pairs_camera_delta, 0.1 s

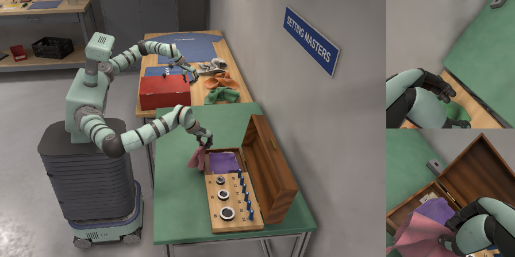R 47 78 1340, -3 80 60, 100 -3 8, 0, tips 14 35 103, 18 46 105, 4 45 104. L -17 -275 1764, 3 80 60, -100 -2 6, 40, tips 13 -13 104, 18 -66 105, 3 -65 105. Base. Camera 1847, -2 -80 -60

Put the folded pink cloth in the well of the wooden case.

R: position x=+25 y=+5 z=+6 rotation rx=-0.4 ry=-0.3 rz=+0.5 thumb thumb_x=+1 thumb_y=+9 thumb_z=-4 index index_x=-1 index_y=-7 index_z=-2 middle middle_x=+0 middle_y=-3 middle_z=-1 | L: position x=+0 y=+0 z=+0 rotation rx=-0.1 ry=+0.0 rz=+0.0 grip=-1 thumb thumb_x=+0 thumb_y=+0 thumb_z=+0 index index_x=+0 index_y=+0 index_z=+0 middle middle_x=+0 middle_y=+0 middle_z=+0
